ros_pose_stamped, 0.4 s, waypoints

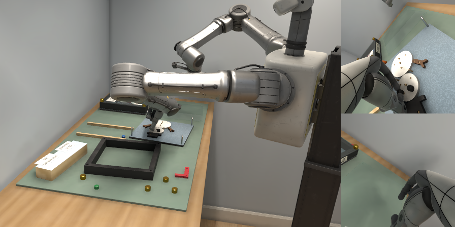R 538 -267 120, 0 0 -100, 27 -96 0, 21, tips 15 25 122, 17 77 124, 7 47 80, -11 44 71. L 573 28 37, 22 10 -97, -42 91 0, 0, tips 18 -39 122, 19 -64 124, 7 -48 73, -11 -45 65. Base. Camera -131 1250 635, 42 -84 -35, -88 -47 6
right_pose: {position: {x: 0.5384, y: -0.2668, z: 0.1197}, orientation: {x: -0.990, y: -0.138, z: 0.000, w: 0.001}}
right_gripper: {position: 0.0209}
right_thumb: {thumb_x: 0.0154, thumb_y: 0.0246, thumb_z: 0.1222}
right_index: {index_x: 0.0170, index_y: 0.0767, index_z: 0.1238}
right_middle: {middle_x: 0.0068, middle_y: 0.0468, middle_z: 0.0801}
right_ring: {ring_x: -0.0107, ring_y: 0.0438, ring_z: 0.0714}
left_pose: {position: {x: 0.5730, y: 0.0275, z: 0.0371}, orientation: {x: -0.211, y: 0.970, z: 0.028, w: 0.119}}
left_gripper: {position: 0.0004}
left_thumb: {thumb_x: 0.0178, thumb_y: -0.0394, thumb_z: 0.1224}
left_index: {index_x: 0.0185, index_y: -0.0642, index_z: 0.1240}
left_middle: {middle_x: 0.0074, middle_y: -0.0477, middle_z: 0.0725}
left_ring: {ring_x: -0.0108, ring_y: -0.0446, ring_z: 0.0649}
base: {forward: 0.0000, left: 0.0000, turn_left: 0.000}

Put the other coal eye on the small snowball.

right_pose: {position: {x: 0.5384, y: -0.2667, z: 0.1197}, orientation: {x: -0.990, y: -0.138, z: 0.000, w: 0.001}}
right_gripper: {position: 0.0210}
right_thumb: {thumb_x: 0.0159, thumb_y: 0.0245, thumb_z: 0.1222}
right_index: {index_x: 0.0172, index_y: 0.0765, index_z: 0.1238}
right_middle: {middle_x: 0.0068, middle_y: 0.0467, middle_z: 0.0799}
right_ring: {ring_x: -0.0107, ring_y: 0.0438, ring_z: 0.0715}
left_pose: {position: {x: 0.5732, y: 0.0281, z: 0.0321}, orientation: {x: -0.211, y: 0.970, z: 0.028, w: 0.120}}
left_gripper: {position: 0.0000}
left_thumb: {thumb_x: 0.0179, thumb_y: -0.0434, thumb_z: 0.1212}
left_index: {index_x: 0.0191, index_y: -0.0602, index_z: 0.1226}
left_middle: {middle_x: 0.0074, middle_y: -0.0477, middle_z: 0.0722}
left_ring: {ring_x: -0.0108, ring_y: -0.0447, ring_z: 0.0645}
base: {forward: 0.0000, left: 0.0001, turn_left: 0.000}
